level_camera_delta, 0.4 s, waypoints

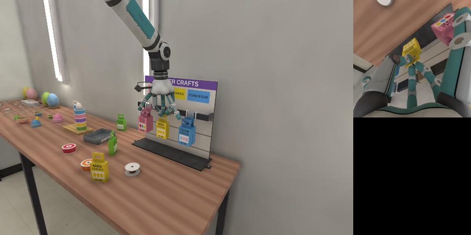R -53 201 731, 6 99 8, 57 -10 82, 14, tips 0 -15 146, 107 -35 134, 9 12 146, -9 12 147, -111 -36 131. Base. Camera 422, 1 29 96, 100 -4 0

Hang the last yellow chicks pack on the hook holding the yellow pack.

R489480485500499500510t500495500i506499495m502504500r498504500l498500498
